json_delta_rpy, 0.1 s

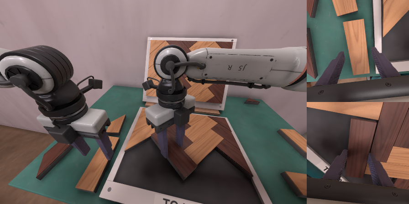R 339 -24 58, -13 -12 -98, 67 -74 0, 53. L 289 204 58, 0 0 -100, -2 -100 0, 69. Base. Camera 156 12 373, 79 11 -60, 14 -99 0

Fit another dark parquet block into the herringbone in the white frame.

{"right": {"position": {"x": 1.2, "y": -0.7, "z": -4.4}, "grip": 0.34}}
